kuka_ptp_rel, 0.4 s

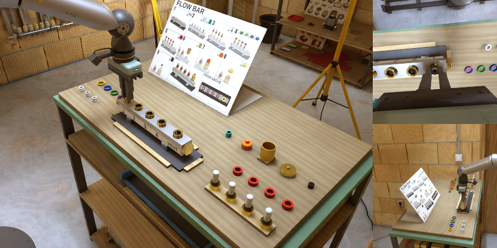R joints 47 44 25 75 -19 65 -21, 565 -328 117, 0 0 -100, -2 100 0, 15. Torso joints 542. Base. Camera 91 -1108 668, 55 59 -59, 74 -67 2

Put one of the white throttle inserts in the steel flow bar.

PTP_REL {A1 0.00, A2 0.01, A3 -0.01, A4 0.04, A5 0.00, A6 -0.06, A7 0.01}
GRIP(25.5)
